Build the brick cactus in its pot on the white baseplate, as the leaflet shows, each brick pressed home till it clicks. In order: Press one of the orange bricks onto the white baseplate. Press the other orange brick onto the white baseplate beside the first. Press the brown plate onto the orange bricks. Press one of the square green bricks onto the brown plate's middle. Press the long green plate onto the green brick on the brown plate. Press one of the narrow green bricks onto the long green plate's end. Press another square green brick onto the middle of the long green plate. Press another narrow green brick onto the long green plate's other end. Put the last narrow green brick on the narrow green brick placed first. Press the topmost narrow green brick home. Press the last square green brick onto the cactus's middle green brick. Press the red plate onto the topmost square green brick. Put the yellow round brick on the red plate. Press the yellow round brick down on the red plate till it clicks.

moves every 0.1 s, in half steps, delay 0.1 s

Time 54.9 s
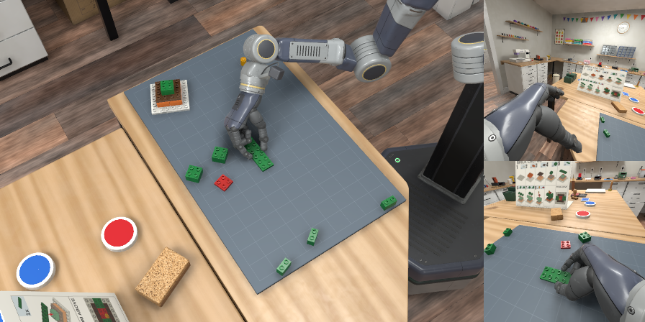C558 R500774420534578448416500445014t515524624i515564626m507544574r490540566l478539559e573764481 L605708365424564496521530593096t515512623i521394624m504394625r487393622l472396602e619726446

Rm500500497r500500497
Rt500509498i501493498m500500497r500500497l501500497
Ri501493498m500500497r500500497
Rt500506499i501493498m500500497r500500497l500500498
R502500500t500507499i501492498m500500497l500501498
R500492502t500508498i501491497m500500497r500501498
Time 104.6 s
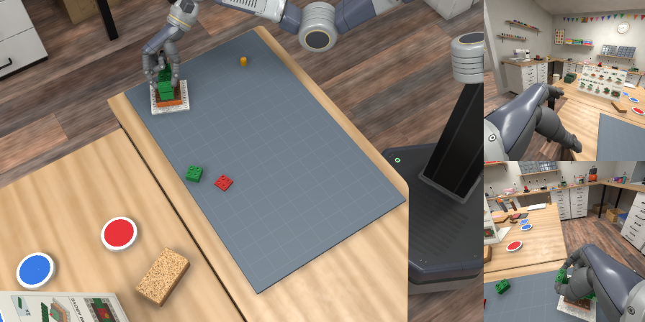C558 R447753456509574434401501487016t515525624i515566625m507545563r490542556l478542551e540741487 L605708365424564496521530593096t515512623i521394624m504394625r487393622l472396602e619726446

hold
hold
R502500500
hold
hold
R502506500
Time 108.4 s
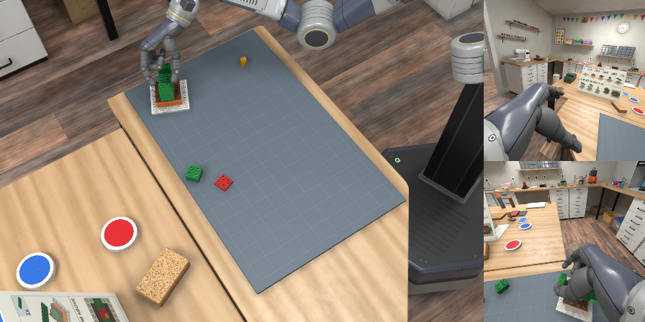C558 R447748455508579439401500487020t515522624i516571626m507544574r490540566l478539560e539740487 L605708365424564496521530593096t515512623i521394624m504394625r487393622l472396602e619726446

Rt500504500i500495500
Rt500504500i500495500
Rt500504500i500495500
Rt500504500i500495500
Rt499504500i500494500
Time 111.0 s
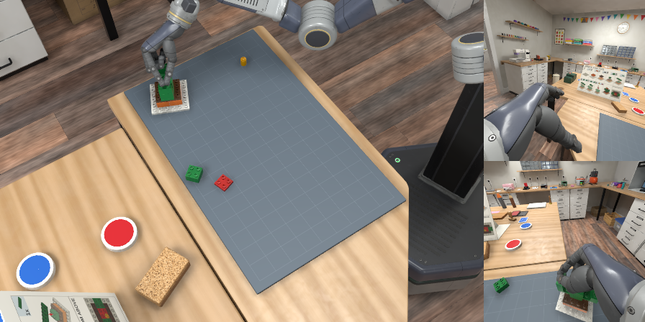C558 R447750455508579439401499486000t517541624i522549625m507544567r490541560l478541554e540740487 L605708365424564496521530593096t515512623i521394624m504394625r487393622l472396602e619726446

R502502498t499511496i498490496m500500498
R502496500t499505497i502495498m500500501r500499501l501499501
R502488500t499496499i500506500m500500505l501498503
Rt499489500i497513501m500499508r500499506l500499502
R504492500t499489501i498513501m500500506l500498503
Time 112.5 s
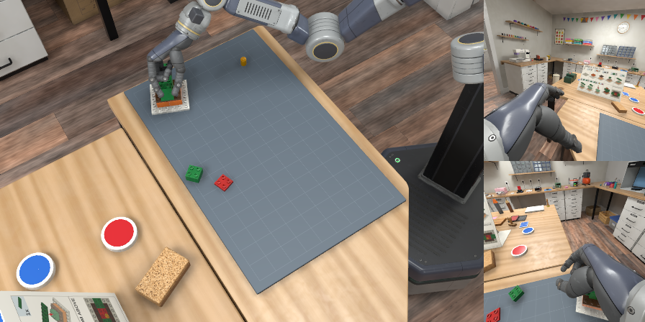C558 R453746440501577436400500499007t515532624i516563626m507543575r490541566l479539559e546747480 L605708365424564496520530593096t515512623i521394624m504394625r487393622l472396602e619726446

R535512422494522501500t500495500i499505500
R533518423494522501500t500487500i499513500
R533524423494522501500i499513500
R533532423494522501500
R533538427494520501500
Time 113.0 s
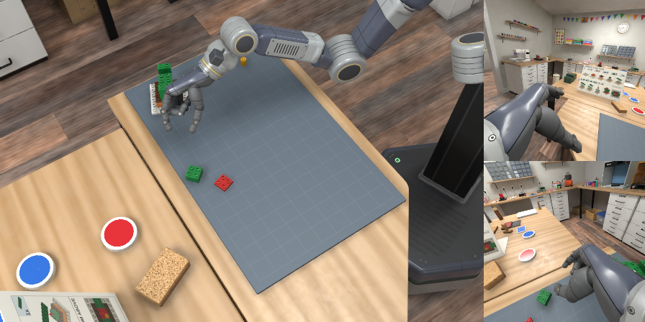C558 R461752418486573433402500520025t515520624i515577626m507543575r490541566l479539559e558756471 L605708365424564496521530593096t515512623i521394624m504394625r487393622l472396602e619726446

R527544439494516501500i500500499
R522548454496510500500
R513542473498506500500i500499500
R507532489
R504520498
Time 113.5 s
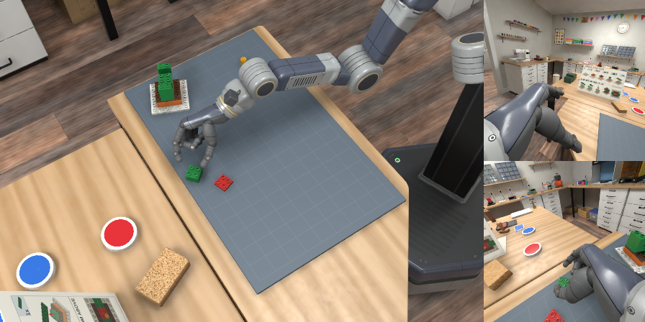C558 R465764407480571432404500529026t515518624i515576626m507543575r490541566l479539559e565759469 L605708365424564496521530593096t515512623i521394624m504394625r487393622l472396602e619726446

R502508500
R502502500
hold
hold
hold
R502504500
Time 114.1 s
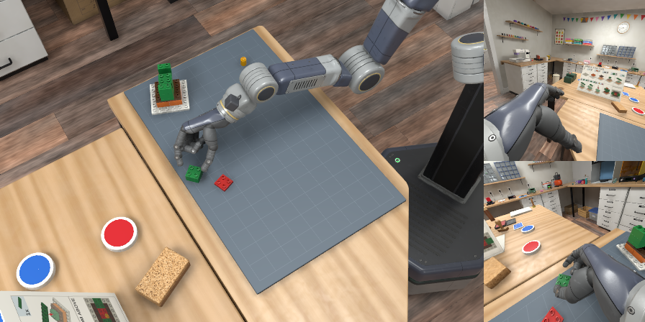C558 R465765407480571432404500529026t515518624i515576626m507543575r490541566l479539559e566760469 L605708365424564496521530593096t515512623i521394624m504394625r487393622l472396602e619726446

R502512500
R502522500
R502526500
R502520500
R502514500t500504500i500494499
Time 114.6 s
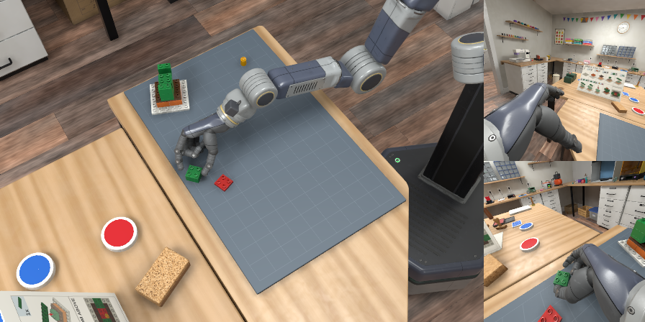C558 R465771407480571432404500529026t515518624i515576626m507543575r490541566l479539559e567760469 L605708365424564496521530593096t515512623i521394624m504394625r487393622l472396602e619726446

R502508500
R502504500t500504500i500494500
Rt500504500i500496500
Ri500496500
Rt500504500i500495500
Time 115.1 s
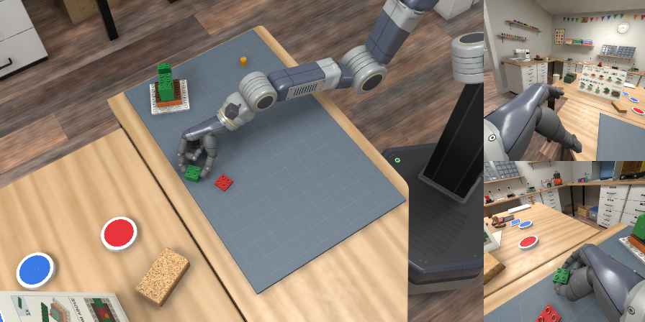C558 R464773407480571432404500529017t515524624i515568626m507543575r490541566l479539559e568761469 L605708365424564496521530593096t515512623i521394624m504394625r487393622l472396602e619726446

Rt500502500i500497500
Rt501511497i502489497m500500497r500500498l500500499
Rt502519495i503481494r500500497l500500497
R504496500t502522493i503479492m500500497
R504488500t502523493i503478492m500500497r500500497l501500497
R502476502i504479493m500500497r500500497
R499458506m500500497l501501498e483492504
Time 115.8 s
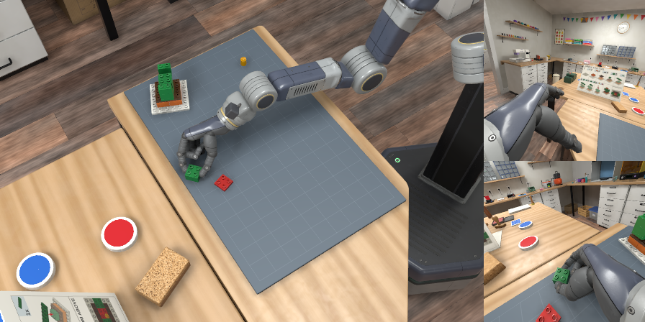C558 R465771407480571432404500529014t515525624i515566625m507544570r490540562l479539556e567760469 L605708365424564496521530593096t515512623i521394624m504394625r487393622l472396602e619726446

R496444516500498500500m500500497r500500497l500500498
R492432533502494500500
R486424551500490500500i502478493m500500497r499500497l500500498
R480428568500486500500
R475436580500482500500m500500497r500501498
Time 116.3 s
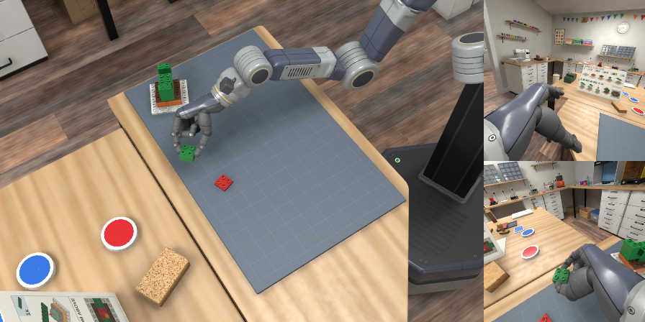C558 R462755416483571431403500524014t515526624i515566625m507544565r490540558l479540553e559756472 L605708365424564496521530593096t515512623i521394624m504394625r487393622l472396602e620726446

R472448587500480500500m500501498l500501499
R471458589500478500500
R471466593500478500500r499501499l500501499
R471474595500478500500
R471486595500478500500
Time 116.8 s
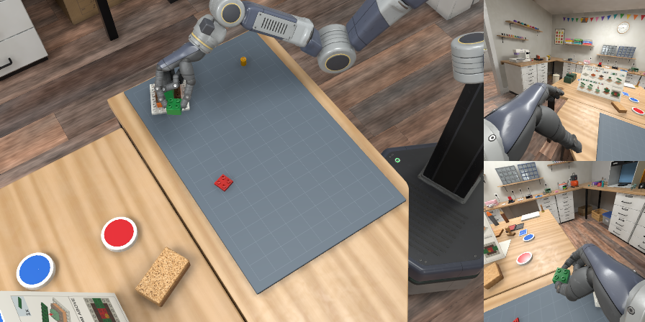C558 R454743440497571430400500504015t515526624i515566625m507544563r490542557l478541551e546748481 L605708365424564496521530593096t515512623i521394624m504394625r487393622l472396602e619726446

R471496593500478500500r500502499l500501500
R474508584500482500500
R480518570500486500500
R486526549500492500500
R493528529500496502500
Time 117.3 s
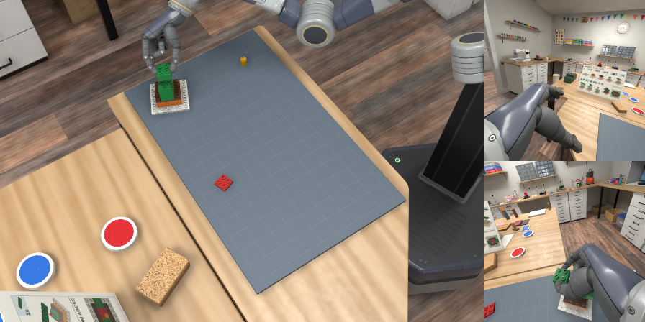C558 R447745463510570430401501487015t515526624i515566625m507544563r490543556l478542551e538738491 L605708365424564496521530593096t515512623i521394624m504394625r487393622l472396602e619726446

R498524514
R501518506
R502512502
R502506500
hold
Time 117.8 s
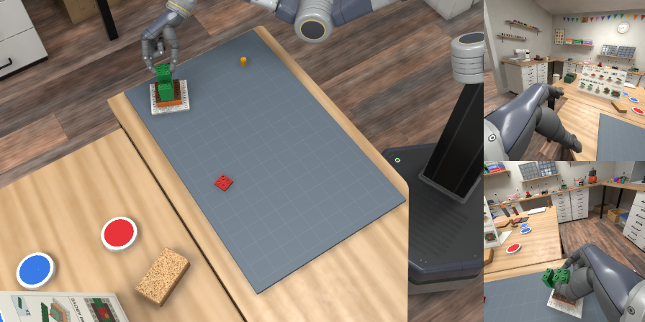C558 R445751465510570430401500486015t515526624i515566625m507544563r490543556l478542551e539738492 L605708365424564496521530593096t515512623i521394624m504394625r487393622l472396602e619726446

hold
hold
R504500498
R506500499500502502500
R504502498
R504502500
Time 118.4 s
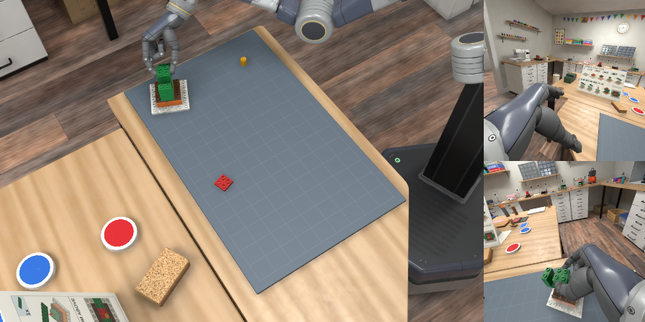C558 R446752465509571430401500487015t515526624i515566625m507544563r490543556l478542551e540739491 L605708365424564496521530593096t515512623i521394624m504394625r487393622l472396602e619726446

R504504500
hold
R502502500
R502504500
hold
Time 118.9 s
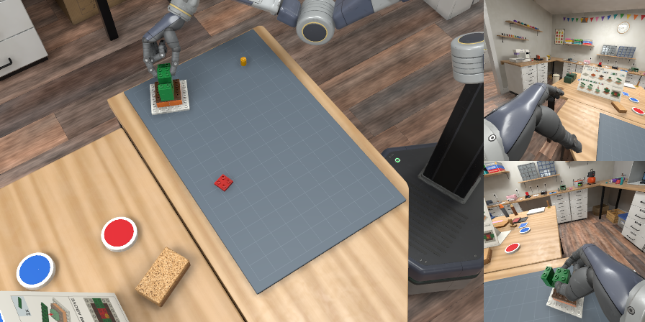C558 R446753465509570430401499487015t515526624i515566625m507544563r490543556l478542551e540740491 L605708365423564496521530593096t515512623i521394624m504394625r487393622l472396602e619726446

hold
R502498500
R502496500
R502496502498500498500
R502496502496500498500
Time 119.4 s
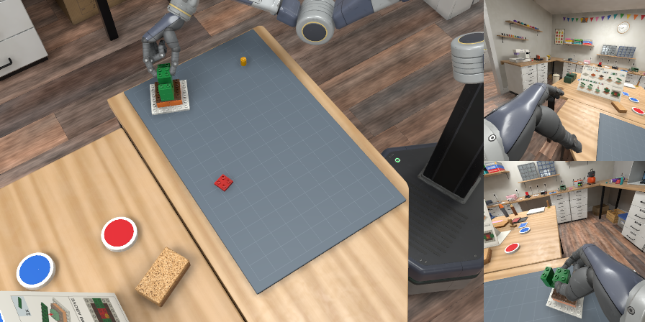C558 R446753465510570429401500487015t515526624i515566625m507544563r490543556l478542551e540739491 L605708365424564496521530593096t515512623i521394624m504394625r487393622l472396602e619726446

hold
R504500500
R504502500
R504504500
hold
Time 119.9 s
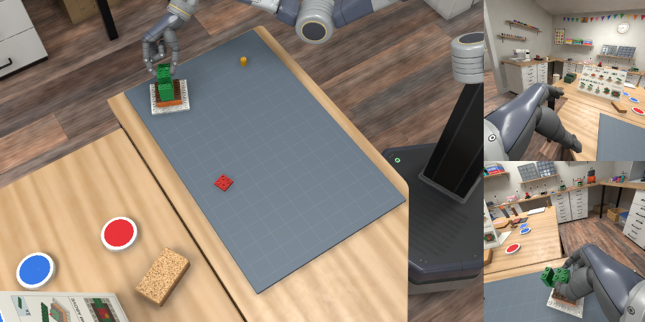C558 R446753465510569428401500487015t515526624i515566625m507544563r490543556l478542551e539739491 L605708365424564496520530593096t515512623i521394624m504394625r487393622l472396602e619726446

R502502500
hold
hold
R504508500
R504514500
R504518502
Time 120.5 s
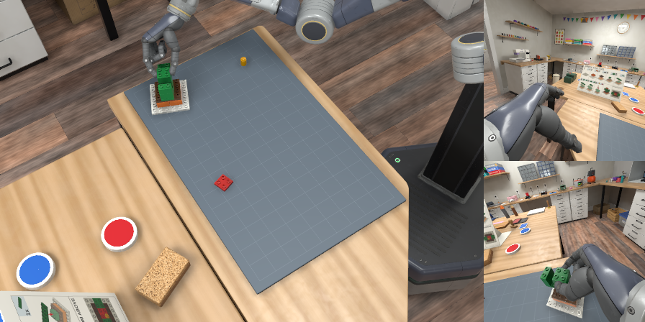C558 R445753465509569428401500487014t516526624i515566625m507544563r490543556l478542551e540739491 L605708365423564496521530593096t515512623i521394624m504394625r487393622l472396602e619726446

R504522500t500522493i504478492
R502518500
hold
R504516498
hold
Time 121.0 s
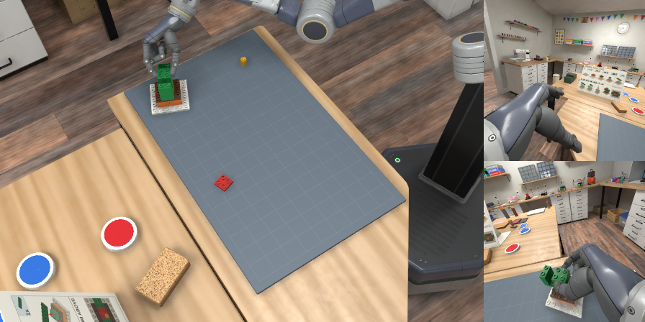C558 R445754466509569428401499487015t517525624i516566625m507544563r490543556l478542551e540739491 L605708365423564496521530593096t515512623i521394624m504394625r487393622l472396602e620726446

R504514498t499517496i502484495
R504506498t499506499i500494499
R504496498t500499500i500501500
R504496498t500498500i500502500
Rt500497500i500503500
R504496500t500496500i500504500
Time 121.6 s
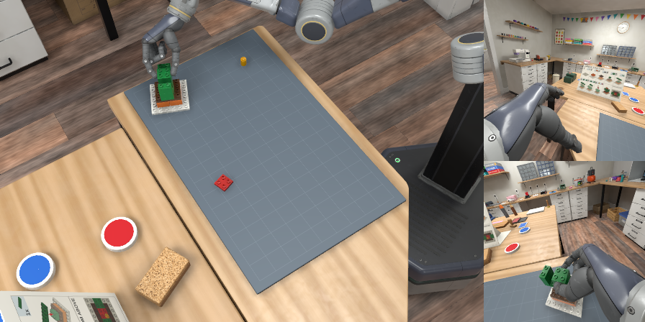C558 R445754466510569429401501487019t517522624i516569625m507544563r490543556l478542551e540739491 L605708365424564496521530593096t515512623i521394624m504394625r487393622l472396602e619726446

R504494500t499495500i499505500m500499505r500498503l501498503
R504484498t499497500i500505500m500500506r500499503l500499503
R505472495i499503500m499500506r500498506l501498505
R512462481500504500500t499500500m499500506r500499503l500499503
R524458467502510500500e515522490
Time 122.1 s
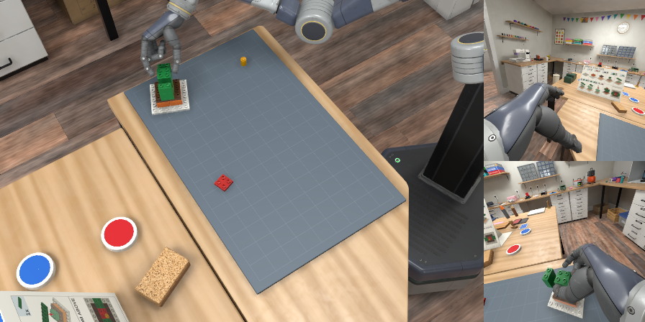C558 R446749464509569428401500488026t516518624i515575625m506544571r490541561l478540556e540740490 L605708365424564496520530593096t515512623i521394624m504394625r487393622l472396602e619726446

R536470448504516500500m500500503r500500502l500500502
R544482435504522500500
R544496431504524500500m500500501r500500502
R544506431504526500500r500500502l501500502
R544512433504526498500r500500502
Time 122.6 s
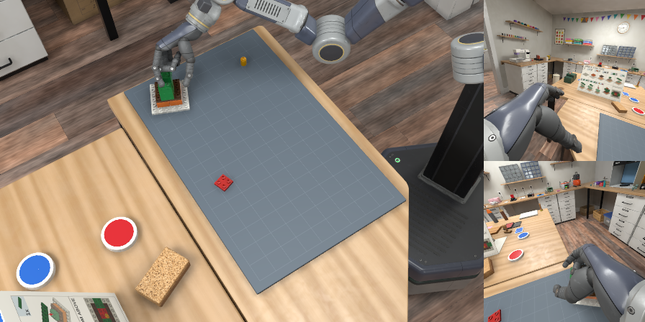C558 R456746447494572431400500509026t516518624i515575625m506544574r490541564l478539558e551752482 L605708365424564496520530593096t515512623i521394624m504394625r487393622l472396602e619726446

R544516435504526498500
R542518434504526498500r500499501
R542520434504526498500
R542524434504526498500
R542526434504526498500
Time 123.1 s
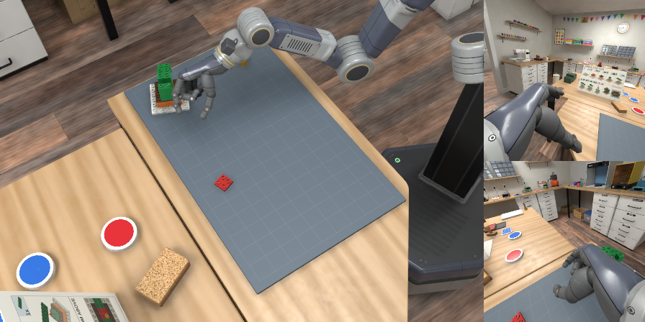C558 R467752429479575438406500533026t515518624i515575625m506543574r490540566l479539559e563759474 L605708365424564496521530593096t515512623i521394624m504394625r487393622l472396602e619726446

R542526434504526498500
R542528434504524498500
R542530434504524498500
R542532434504524498500
R537530440504522498500
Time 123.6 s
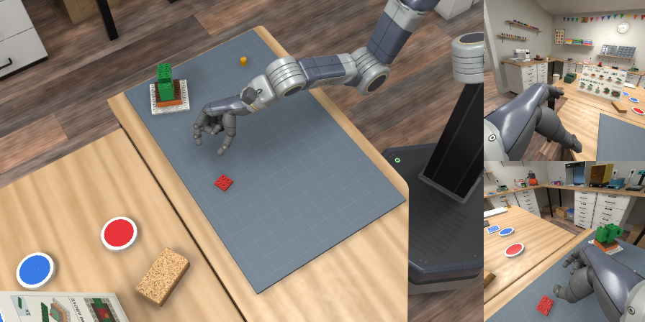C558 R477760411466578447416500554026t515518624i515575625m506543574r490540566l479539559e570761467 L605708365424564496521530593096t515512623i521394624m504394625r487393622l472396602e619726446

R532524449502518498500e496494479
R525520463500512498500
R517516476500508498500
R512510485
R507506495
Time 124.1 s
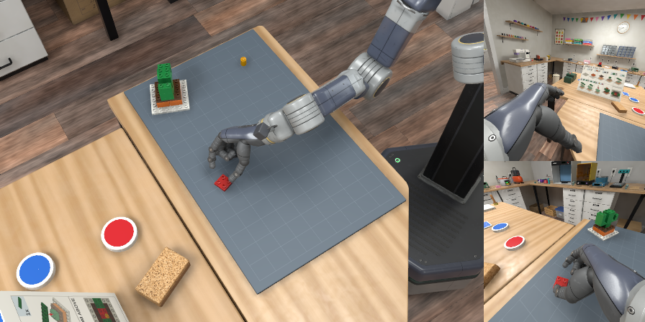C558 R482766402462579452422500563026t515518624i515575625m506543574r490540566l479539559e570760463 L605708365424564496521530593096t515512623i521394624m504394625r487393622l472396602e619726446

hold
hold
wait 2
R500506500
R498514500500500502500
R500522500
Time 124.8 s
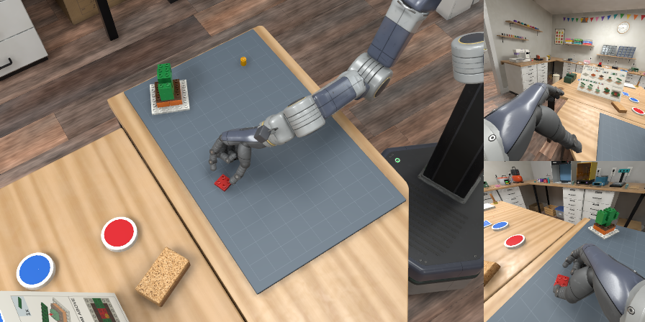C558 R482768402462579452422500563026t515518624i515575625m506543574r490540566l479539559e570761464 L605708365424564496521530593096t515512623i521394624m504394625r487393622l472396602e619726446

R500526500
R502522500
R502514500t500504500i500496500
R502508500t500505500i500495500
R502504500i500495500
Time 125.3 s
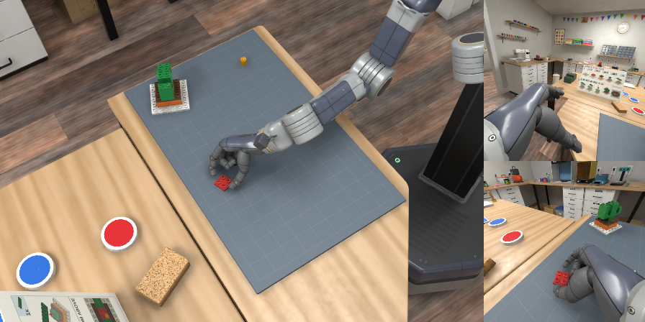C558 R482773402461579452422500563023t516520624i515573625m506543574r490540566l479539559e572761465 L605708365424564496521530593096t515512623i521394624m504394625r487393622l472396602e619726446

Rt500504500i500495500
Rt500504500i500495500
Rt499504500i500495500
Rt499504500i500495500
Rt500501499i500497499
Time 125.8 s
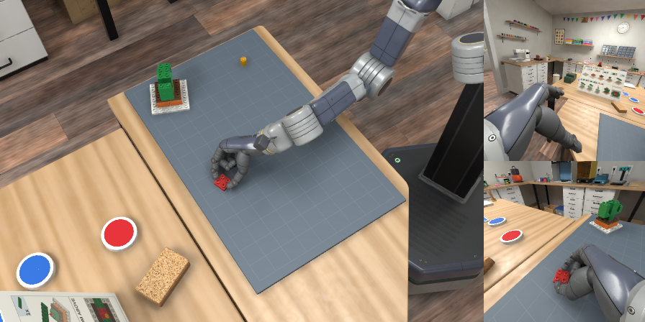C558 R482774402461579452422500563014t515526625i515566626m506543574r490540566l479539559e572761465 L605708365424564496521530593096t515512623i521394624m504394625r487393622l472396602e619726446

Rt500505498i500494498m500500499r500500498l500500499
Rt501506498i501494498m500500497r500500497l500500497
Rt500506499i501494499r500500497
R504500500m500500497r500500497l501500498
Rt499503500i500496499m500500497r500500497l501501498
R502500500t499505499i500494498m500500497r500500497l501501498
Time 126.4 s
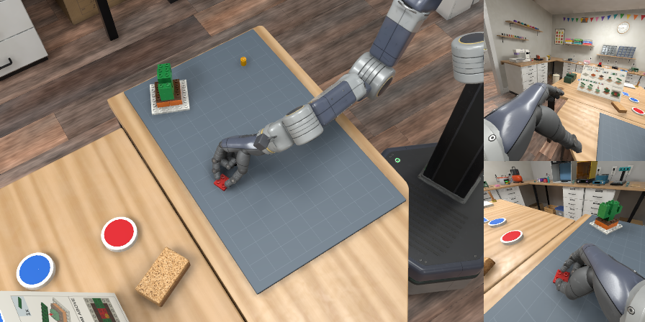C558 R482773402461579452422500563007t516531623i516561625m506544570r490540561l479540556e572761465 L605708365424564496521530593096t515512623i521394624m504394625r487393622l472396602e619726446

R502492502t500506499i501493498m500500497l500500498
R501480506t500507498m500500497r500501498l500500498
R492464517500496500500t500508498i501492498m500500497r500501498
R484456530500490500500t500503499i500496499m500500497l500501498
R474450549500484500500t500502500i500498499m500501498r500501499
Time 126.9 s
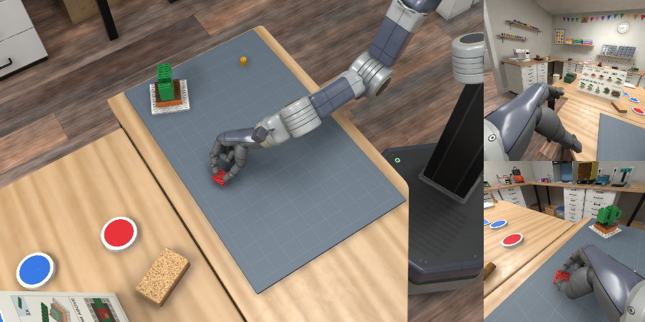C558 R480767405463579451420500560007t516531623i516561625m506544565r490541558l479541553e570761465 L605708364424564496521530593096t515512623i521394624m504394625r487393622l472396602e619726446

R466448564500478500500m500501500
R459448572500474502500r499501500
R457452573500472502500l500500501
R459456574500470500500t500504499i501496499
R461460572500470500500t499500501i499502502m500499510r500498508l501498507e460482530
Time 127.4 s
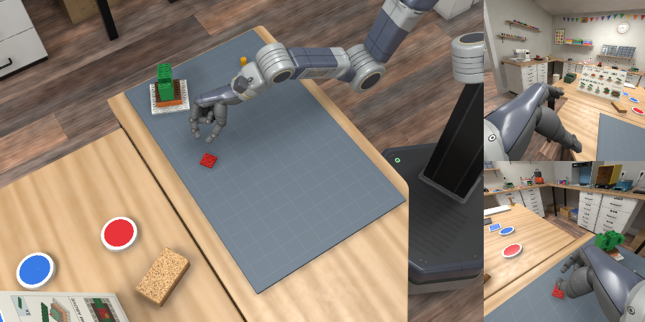C558 R469754424476579443408500539004t516533623i516559624m506545565r490542558l478541553e564759471 L605708365424564496521530593096t515512623i521394624m504394625r487393622l472396602e619726446

R477476546500482500500t499501501i499501502l501498507e471488523
R494492515t499502501i499500501
Rt500504500i501495500
R504498498t500505500i501495500
Rt500504500i501495500
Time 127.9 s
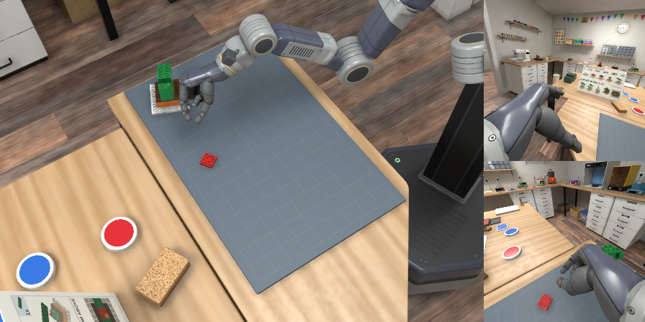C558 R466752430481579442405500531000t515537624i516557626m506544574r490540566l479539560e561758474 L605708364424564496520530593096t515512623i521394624m504394625r487393622l472396602e619726446

Rt499500500i500498500
R505502495t500488500i499512500
R512508485500504500500t500480500i498521500
R517520472500508500500
R523530462500512500500
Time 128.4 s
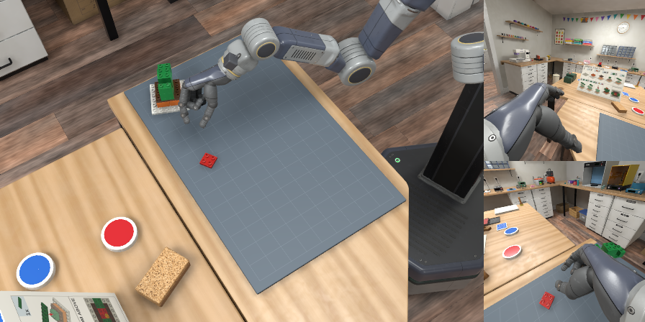C558 R467754427479579442406500534021t515522624i515573626m506544574r490540566l479539560e563759473 L605708365424564496521530593096t515512623i521394624m504394625r487393622l472396602e619726446

R525538459500514500500
R525542459500512502500
R522540468500510502500
R514530480500506500500
R507518489
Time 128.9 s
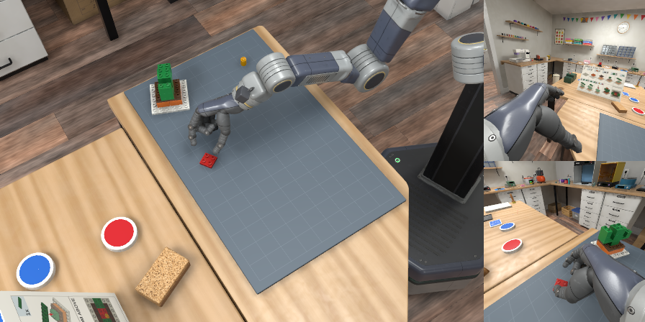C558 R472765417473579444410500543026t515518624i515575626m506544574r490540566l479539560e570762471 L605708365424564496521530593096t515512623i521394624m504394625r487393622l472396602e619726446

R504510496
R504504498
hold
hold
R502506502
R502516502
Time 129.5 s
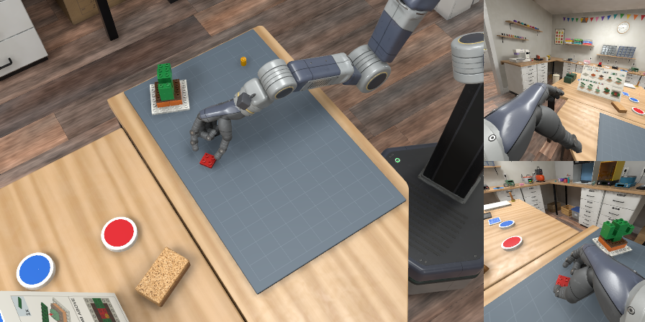C558 R473766417473579444410500543026t515518624i515575626m506544574r490540566l479539560e570762471 L605708365424564496521530593096t515512623i521394624m504394625r487393622l472396602e619726446

R502524502
R502524502
R502520502
R502514500t500505500i500494500
R504508500502502500500t500506500
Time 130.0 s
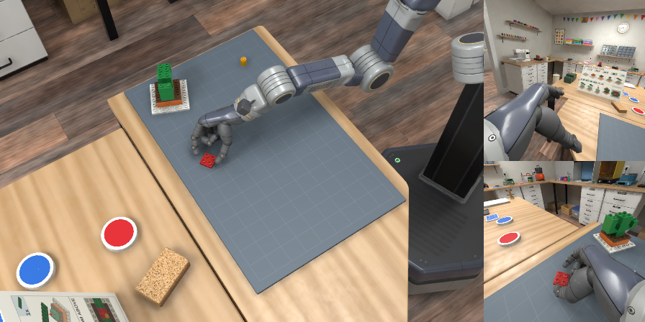C558 R472773417474579444410500543026t515519624i515575626m506544574r490540566l479539560e573763472 L605708365424564496521530593096t515512623i521394624m504394625r487393622l472396602e619726446

R504504500i500493500
Rt500504500i500493500
Rt500501500i500493500
Rt500499500i501493500
Rt500503500i501495499
